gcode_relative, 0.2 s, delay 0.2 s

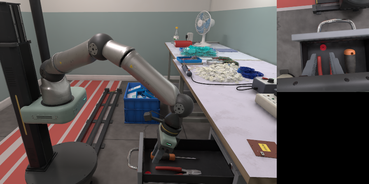R 548 -341 85, -35 0 -94, -1 100 0, 30. Base. Camera 510 -886 561, -4 93 -38, 100 4 0

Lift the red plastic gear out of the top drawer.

G91 G1 X-5.8 Y0.8 Z-14.4
